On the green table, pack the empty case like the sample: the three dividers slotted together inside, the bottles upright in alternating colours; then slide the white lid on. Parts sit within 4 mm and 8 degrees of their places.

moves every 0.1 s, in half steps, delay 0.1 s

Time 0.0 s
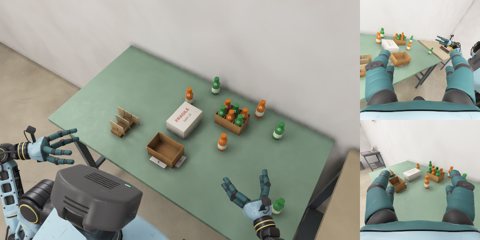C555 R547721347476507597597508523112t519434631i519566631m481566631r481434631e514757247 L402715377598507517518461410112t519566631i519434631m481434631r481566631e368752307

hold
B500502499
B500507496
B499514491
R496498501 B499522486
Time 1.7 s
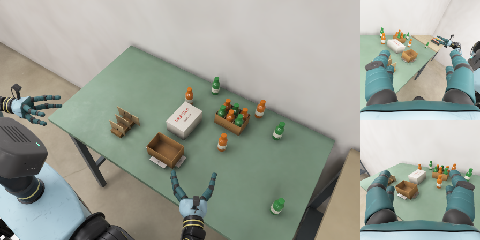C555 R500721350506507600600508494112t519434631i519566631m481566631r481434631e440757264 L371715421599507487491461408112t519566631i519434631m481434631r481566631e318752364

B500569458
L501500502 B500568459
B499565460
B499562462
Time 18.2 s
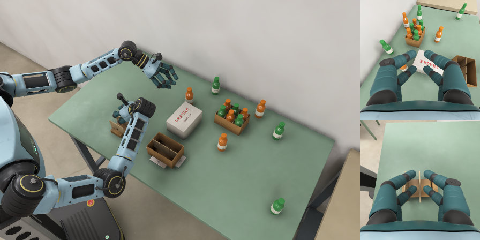C555 R428761445441570540556500583014t519485631i519515631m481515631r481485631e431737353 L486729463578557476471500404014t519515631i519485631m481485631r481515631e371723462

hold
hold
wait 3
R499498496
L499498496
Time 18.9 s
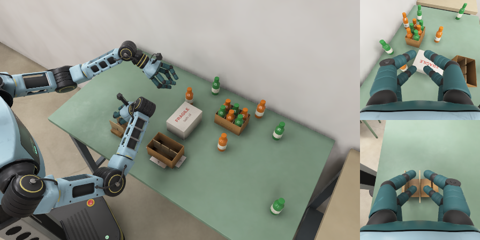C555 R428761445441571540556500583014t519485631i519515631m481515631r481485631e431737354 L486729463578557476471500404014t519515631i519485631m481485631r481515631e371723462

hold
hold
hold
R502506496
R503516495
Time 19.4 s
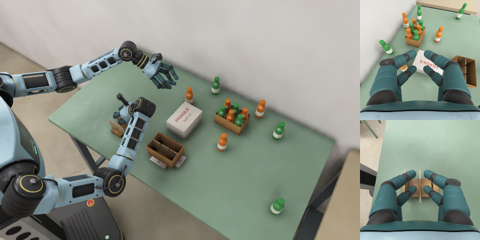C555 R428761445441571540556500583014t519485631i519515631m481515631r481485631e431737353 L486729463578557476471500404014t519515631i519485631m481485631r481515631e371723462

R503524495
R500526497
R499520498
R499512498
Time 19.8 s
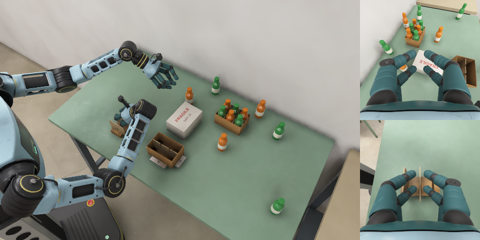C555 R428765444441571540556500583014t519485631i519515631m481515631r481485631e431738353 L486729463578557476471500404014t519515631i519485631m481485631r481515631e371723462

hold
hold
hold
Rt500505500i500495500m500495500r500505500
hold
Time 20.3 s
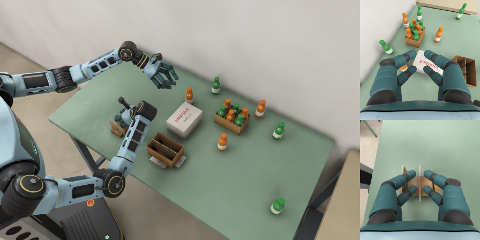C555 R429766444441571540556500583013t519485631i519515631m481515631r481485631e431738353 L486729463578557476471500404014t519515631i519485631m481485631r481515631e371723462

Rt500505500i500495500m500495500r500505500
Rt500505500i500495500m500495500r500505500
Rt500505500i500495500m500495500r500505500
Rt500505500i500495500m500495500r500505500
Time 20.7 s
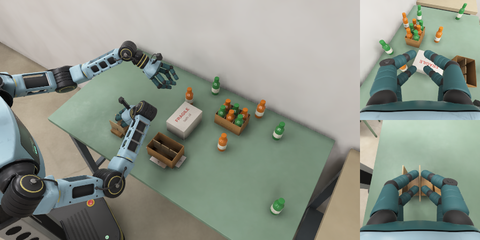C555 R429766444441571540556500583000t519492631i519509631m481509631r481491631e431738353 L486729463578557476471500404014t519515631i519485631m481485631r481515631e371723462

R499496498t500502498i500497498m500496498r500504498
R499482498t500508495i500487493m500486493r500514493
R499466498500502500500t500503498i500495497m500494497r500506497
R501460494500516500500t500502500i500497499m500496498r500504498
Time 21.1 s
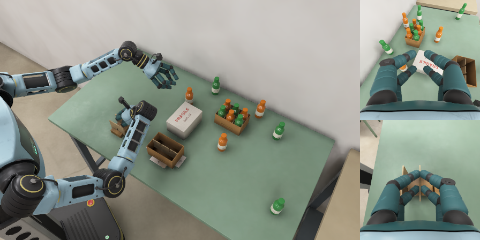C555 R429765444441571540556500583000t519494630i519506630m481507631r481493631e431738353 L486729463578557476471500404014t519515631i519485631m481485631r481515631e371723462

R507462489502530499500e498518470
R515468480500540500500t500501499i500498499e494528455
R524468472500544500500
R537470464501546502500
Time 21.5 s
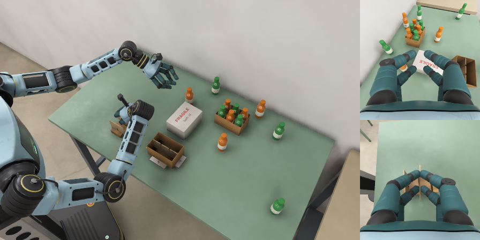C555 R431759443449571549570500572000t519494631i519507631m481508631r481492631e431741346 L486729463578557476470500404014t519515631i519485631m481485631r481515631e371723462

R549470456501546502500t500502499i500497498
R563470445500546500500
R572468437500546500500i500497499
R575470434500544500500e505506441
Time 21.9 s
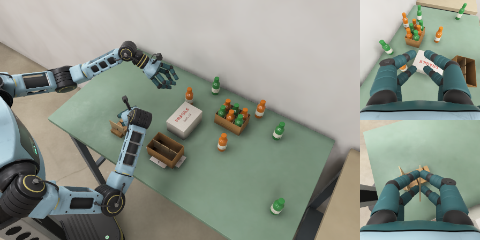C555 R440753435465571561587500550000t519493630i519507630m481508631r481492631e432744335 L486729463578557476470500404014t519515631i519485631m481485631r481515631e371723462

R574472436500542500500e502504449
R571476441500542500500
R566478445500544500500
R566480445500544500500
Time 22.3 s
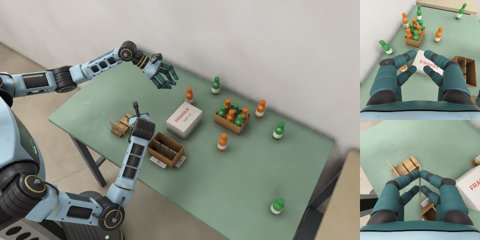C555 R454749425482570569597500526000t519493630i519507630m481508631r481492631e432745325 L486729463578557476470500404014t519515631i519485631m481485631r481515631e371723462

R568478444500544500500
R568484444500544500500e497500466
R561490449500544500500e493504470
R549500456500546500500e487508475
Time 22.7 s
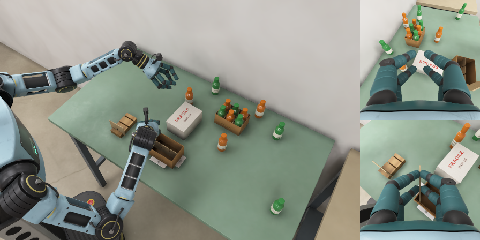C555 R466746415500570571600500500000t519493630i519507630m481508631r481492631e432745318 L486729463578557476470500404014t519515631i519485631m481485631r481515631e371723462

R536508468499546498500e483512480
R522518479499540498500
R509524489499530498500
R502520496500518500500
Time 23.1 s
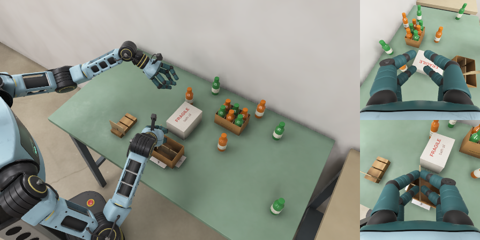C555 R473748410518571569597500475000t519493630i519507630m481508631r481492631e429747315 L486729463578557476470500404014t519515631i519485631m481485631r481515631e371723462

R499514498
R497506500
hold
hold
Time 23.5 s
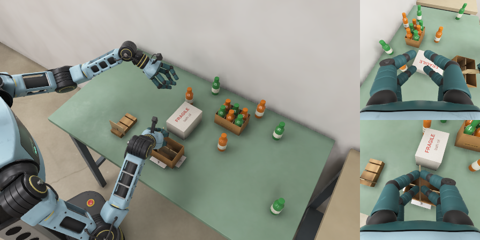C555 R473750410522571567595500469000t519493630i519507630m481508631r481492631e428748314 L486729463578557476471500404014t519515631i519485631m481485631r481515631e371723462

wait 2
R497500500
R496502498
R496504498502502499500
R496504498
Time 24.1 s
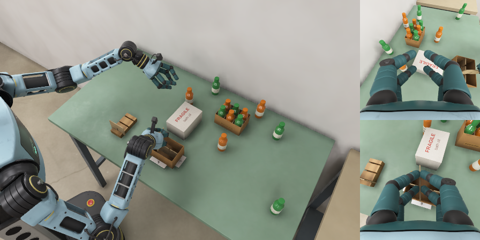C555 R473751410522570568595500469000t519493630i519507630m481508631r481492631e427748314 L486729463578557476471500404014t519515631i519485631m481485631r481515631e371723462

R496506498
R496510498
R497514500
R497516500
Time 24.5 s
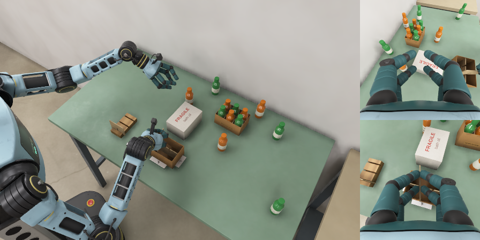C555 R473752410523570568595500468000t519493630i519507630m481508631r481492631e426749313 L486729463578557476471500404014t519515631i519485631m481485631r481515631e371723462

R497512500
hold
hold
hold
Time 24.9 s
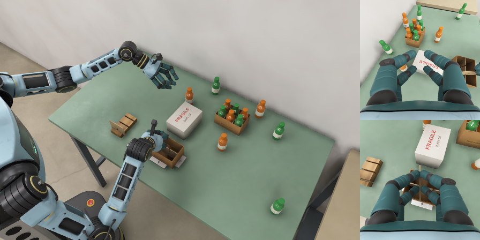C555 R473754410523570568595500468000t519493630i519507630m481508631r481492631e425749313 L486729463578557476471500404014t519515631i519485631m481485631r481515631e371723462

R496504501500514500500
R496508501500530500500
R491516502501542502500e469524518
R491524502500544500500e463526521
R493534501502532499500
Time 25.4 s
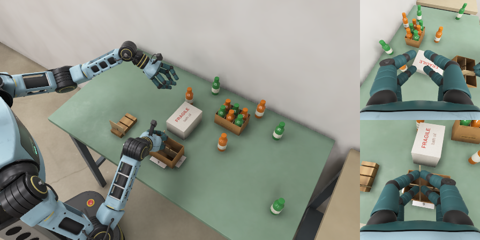C555 R472756410533570563588501453000t519493630i519507630m481508631r481492631e421752315 L486729463578557476471500404014t519515631i519485631m481485631r481515631e371723462

R496544501
R499548498
R499544498
R499536498
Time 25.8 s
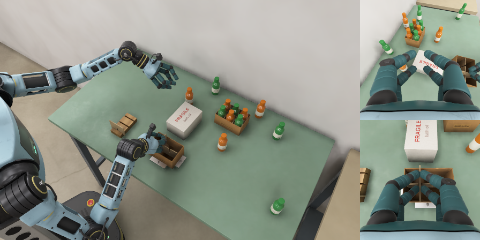C555 R472763410540570560583500444000t519493630i519507630m481508631r481492631e417754314 L486729463578557476471500404014t519515631i519485631m481485631r481515631e371723462

R497524500
R497514500
hold
hold
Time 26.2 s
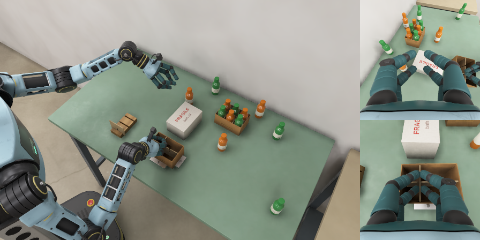C555 R472767410540569560583500444000t519493630i519507630m481508631r481492631e416754313 L486729463578557476471500404014t519515631i519485631m481485631r481515631e371723462

hold
R499500498t500501500i500498499m500497499r500503499
Rt500497500i500502500m500501499r500499499
Rt500493501i500507501m500506500r500494500
Rt500492500i500508500m500507500r500493500
Ri500506500
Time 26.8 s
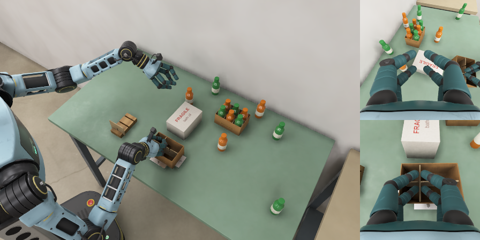C555 R472768410540570560583500444008t519487631i519512631m481512631r481488631e416754313 L486729463578557476471500404014t519515631i519485631m481485631r481515631e371723462

Ri500503500
R497490500
R497474500
R497466500500490500500e515494506
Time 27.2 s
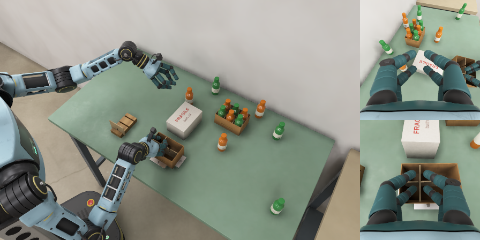C555 R472766410540570560583500444014t519485631i519514631m481515631r481485631e417754313 L486729463578557476471500404014t519515631i519485631m481485631r481515631e371723462

R496466501501476502500
R490472503503464500500
R485476507503458500500
R475480511503454500500
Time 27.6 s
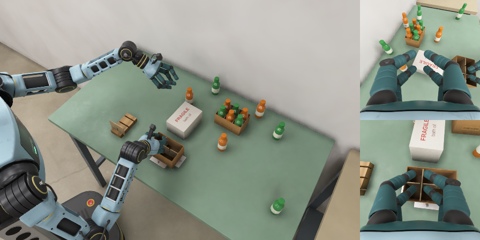C555 R471761411529569566591501459014t519485631i519515631m481515631r481485631e421752312 L486729463578557476471500404014t519515631i519485631m481485631r481515631e371723462

R467482517503454500500
R457484520503454500500
R449486527503454500500e517492514
R442488530503454500500
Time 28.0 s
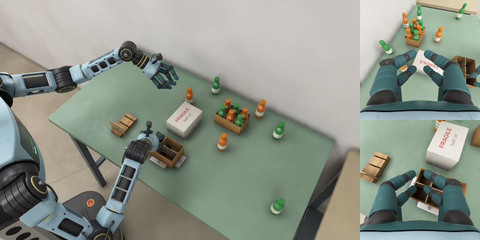C555 R464759414510568572599501485014t519485631i519515631m481515631r481485631e425749311 L486729463578557476471500404014t519515631i519485631m481485631r481515631e371723462

R431488536503454500500
R426488539503454500500
R422490541501456502500
R424492540503456503500
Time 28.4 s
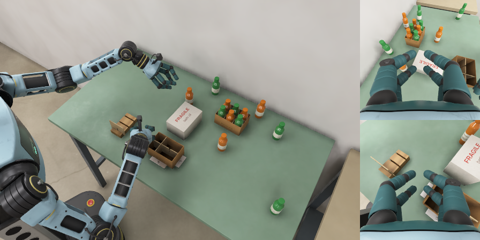C555 R452757421491567573599501511014t519485631i519515631m481515631r481485631e427748316 L486729463578557476471500404014t519515631i519485631m481485631r481515631e371723462

R430494535503456503500e508498543
R436494533503454500500
R439494533503456500500
R436496535503456500500
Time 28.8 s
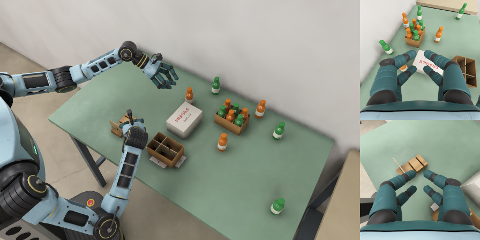C555 R440756427471566569593501537014t519485631i519515631m481515631r481485631e429748323 L486729463578557476471500404014t519515631i519485631m481485631r481515631e371723462

R431498536503456500500
R433502535503454500500
R439504533503454500500
R449510527503454500500
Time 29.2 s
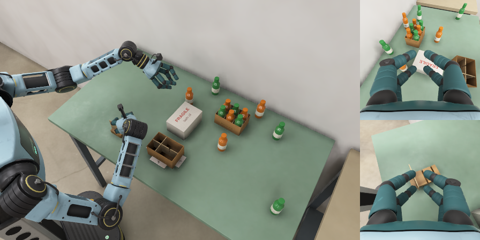C555 R429756433454565560580501560014t519485631i519515631m481515631r481485631e430746331 L486729463578557476471500404014t519515631i519485631m481485631r481515631e371723462

R461514522503456500500
R473518515503458500500
R484518508503462500500e501486548
R491516505502470499500
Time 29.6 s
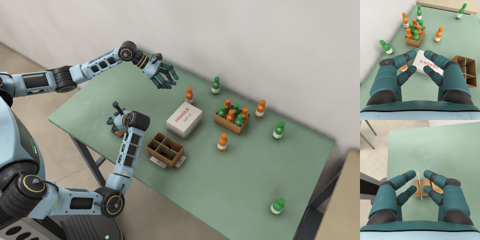C555 R423759436440564547562500578014t519485631i519515631m481515631r481485631e431743340 L486729463578557476471500404014t519515631i519485631m481485631r481515631e371723462

R496510501
R497506500
hold
R499500498500500500500
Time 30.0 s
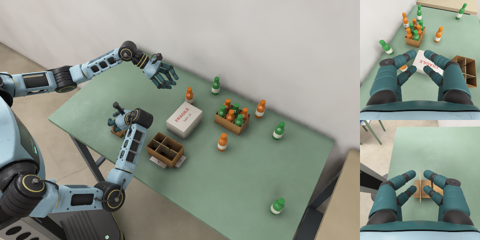C555 R423761436437564543556500583014t519485631i519515631m481515631r481485631e431743342 L486729463578557476471500404014t519515631i519485631m481485631r481515631e371723462

hold
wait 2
R499508498
R500518500
R500524500
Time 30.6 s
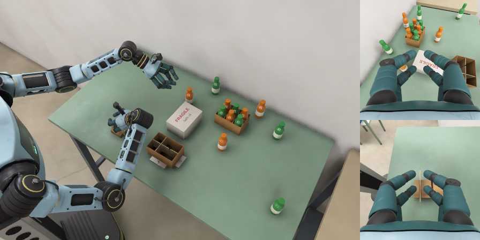C555 R423762436436564543556500583014t519485631i519515631m481515631r481485631e431743342 L486729463578557476471500404014t519515631i519485631m481485631r481515631e371723462

R500524500
R499518498
hold
hold
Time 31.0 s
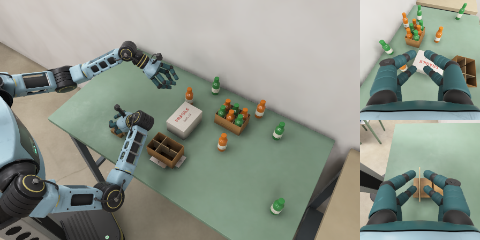C555 R423766436436564543556500583014t519485631i519515631m481515631r481485631e430743342 L486729463578557476471500404014t519515631i519485631m481485631r481515631e371723462

hold
hold
Rt500504500i500496500m500495500r500505500
hold
Ri500496500
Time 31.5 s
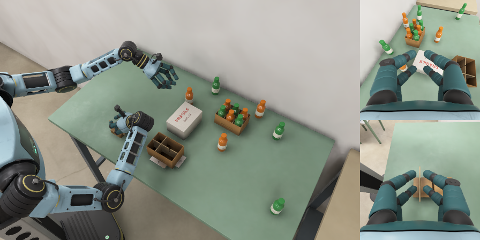C555 R423766436436564543556500583009t519487631i519512631m481512631r481488631e430744342 L486729463578557476471500404014t519515631i519485631m481485631r481515631e371723462

Rt500504500i500496500m500495500r500505500
Ri500496500m500495500r500505500
Rt500504500i500496500m500495500r500505500
Rt500504500i500496500m500499500r500501500
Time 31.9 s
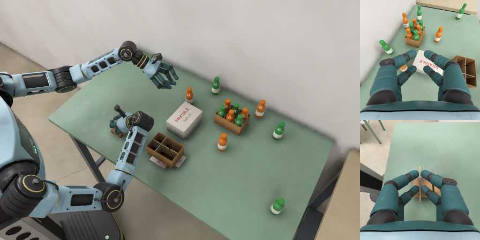C555 R423766436436564543556500583000t519491631i519508631m481508631r481492631e430744342 L486729463578557476471500404014t519515631i519485631m481485631r481515631e371723462

R497500500t500504500i500496500m500500499r500500499
R497490500t500501500i500497499m500495498r500505498
R497474500t500501499i500496498m500493498r500507498
R500458497500508500500m500493498r500507498
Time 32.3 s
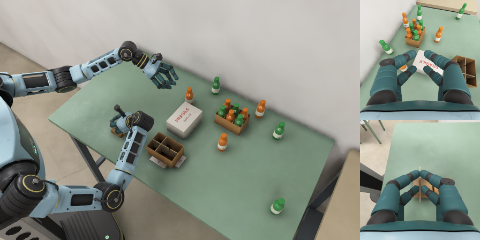C555 R423764436436564543556500583000t519493631i519506631m481508631r481492631e430743342 L486729463578557476471500404014t519515631i519485631m481485631r481515631e371723462

R505450493500524500500i500496498
R514446486500536500500
R523448478500544500500
R538452471501546502500
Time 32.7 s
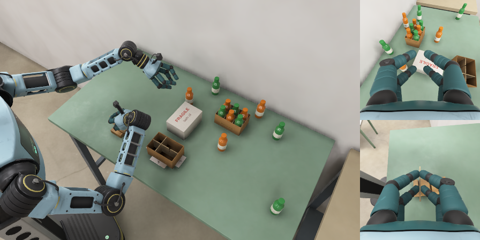C555 R426756435445565553570500572000t519493631i519506631m481508632r481492632e431744337 L486729463578557476470500404014t519515631i519485631m481485631r481515631e371723462

R554460465501546502500e502508449
R571464457501546502500e500506448
R583470449500544500500e503502445
R592474444500544500500e505496444
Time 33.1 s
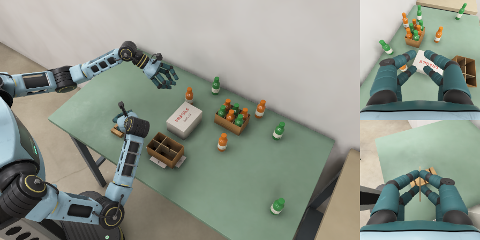C555 R437749428462564566587500550000t519493631i519506631m481508632r481492632e432745327 L486729463578557476470500404014t519515631i519485631m481485631r481515631e371723462

R593480443500544500500e505494446
R593484443500544500500e502494449
R590486446500544500500e500496453
R587486448500546500500e498496457
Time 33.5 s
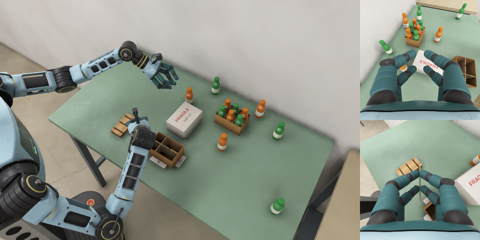C555 R454746419480564574597500526000t519493631i519506631m481508632r481492632e432744317 L486729463578557476470500404014t519515631i519485631m481485631r481515631e371723462

R585488449500546500500e499494462
R589490447499546498500e499494464
R592492444499544498500e500492469
R587498448499544498500e495496473
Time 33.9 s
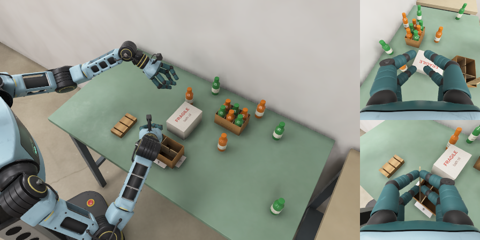C555 R470745410500564577600500499000t519493631i519506631m481508632r481492632e432743311 L486729463578557476470500404014t519515631i519485631m481485631r481515631e371723462

R573508457500546500500
R550518469500542500500
R527526483499536498500
R509526492500526497500
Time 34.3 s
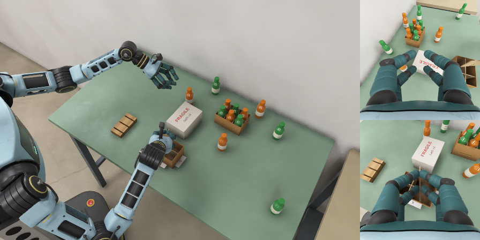C555 R481747404519564574597501475000t519493631i519506631m481508632r481492632e430744307 L486729462578557476470500404014t519515631i519485631m481485631r481515631e371723462

R502518499
R497510500
hold
hold
